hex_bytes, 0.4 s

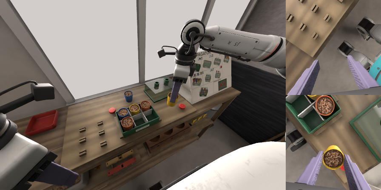R 147 306 341, 0 100 0, 33 0 94, 50. L -206 295 50, 0 100 0, 94 0 -33, 70. Base. Camera 1245, 0 66 75, 100 0 0

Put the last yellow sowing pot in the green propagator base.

B544C17B9800800800AF4800800800800800800739800800800
